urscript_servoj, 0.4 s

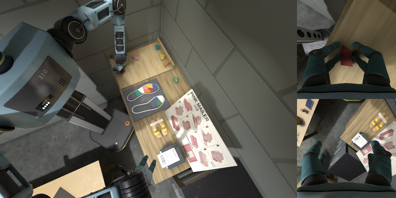R joints 77 23 -70 74 -106 100 138, 552 -112 358, 0 0 -100, 0 100 0, 112, tips 19 -66 131, 19 66 131, -19 66 131, -19 -66 131. L joints 27 84 -114 108 44 -35 -47, 25 425 33, -34 6 -94, 18 98 0, 29, tips 19 22 131, 19 -23 131, -19 -22 131, -19 23 131. Torso joints 916. Base. Camera 561 -11 975, -20 30 -93, 89 45 -5
servoj([1.3357, 0.3992, -1.2217, 1.2978, -1.8526, 1.7527, 2.4055]) # right
rq_move(0) # right
set_thumb([0.019, -0.066, 0.131]) # right
set_index([0.019, 0.066, 0.131]) # right
set_middle([-0.019, 0.066, 0.131]) # right
set_ring([-0.019, -0.066, 0.131]) # right
servoj([0.4729, 1.4656, -1.9875, 1.8879, 0.7611, -0.6056, -0.8140]) # left
rq_move(189) # left
set_thumb([0.019, 0.022, 0.131]) # left
set_index([0.019, -0.023, 0.131]) # left
set_middle([-0.019, -0.022, 0.131]) # left
set_ring([-0.019, 0.023, 0.131]) # left
set_torso([0.916])
set_base([0.000, 0.000, 0.0000])

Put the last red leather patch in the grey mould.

servoj([0.4768, 1.4852, -1.9850, 1.9096, 0.7592, -0.6148, -0.8230]) # left
rq_move(217) # left
set_thumb([0.019, 0.017, 0.130]) # left
set_index([0.019, -0.016, 0.130]) # left
set_middle([-0.019, -0.015, 0.130]) # left
set_ring([-0.019, 0.016, 0.129]) # left
set_base([0.000, 0.000, -0.0006])
